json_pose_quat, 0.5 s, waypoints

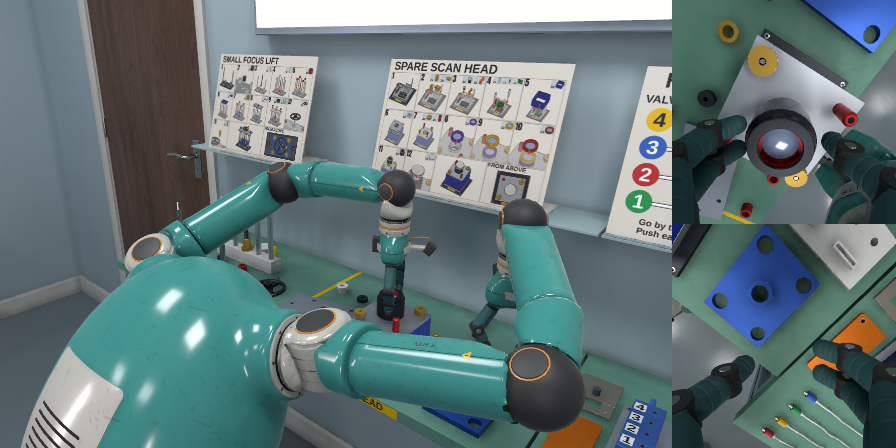R 369 -418 154, 0 0 -100, 71 -71 1, 48, tips 0 -33 145, 12 32 147, -12 32 146. L 389 -166 157, 1 1 -100, -89 -46 -1, 62, tips 0 40 146, 12 -39 146, -12 -39 147. Base. Camera -390 -673 651, 72 61 -34, 65 -76 0
{"right": {"position": [0.369, -0.418, 0.154], "rotation": [0.002, 0.924, 0.383, 0.002], "gripper": 0.048, "thumb": [0.000, -0.033, 0.145], "index": [0.012, 0.032, 0.147], "middle": [-0.012, 0.032, 0.146]}, "left": {"position": [0.389, -0.166, 0.157], "rotation": [0.006, -0.855, 0.519, -0.003], "gripper": 0.062, "thumb": [0.000, 0.040, 0.146], "index": [0.012, -0.039, 0.146], "middle": [-0.012, -0.039, 0.147]}, "base": [0.000, 0.000, 0.000]}

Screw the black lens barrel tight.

{"right": {"index": [0.012, 0.031, 0.147], "middle": [-0.012, 0.031, 0.146]}, "left": {"position": [0.390, -0.167, 0.157], "rotation": [0.004, -1.000, -0.017, -0.004], "gripper": 0.063}}
